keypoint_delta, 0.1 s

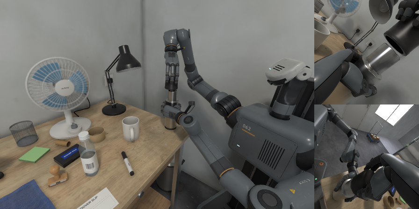R 88 202 741, 0 100 0, -2 0 -100, 57, tips 17 11 124, 27 82 124, 6 87 124, -15 79 121. L 90 355 760, 17 8 98, 98 -1 -17, 45, tips 17 -8 124, 26 -70 124, 6 -69 125, -15 -75 121. Camera 1377, 1 43 90, 100 -2 0

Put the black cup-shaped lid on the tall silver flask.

R500500500499500485500500515t503539490i498480497m500485498r500495499 L500500500484500503514500497t502469497i498523493m500512495r501507499
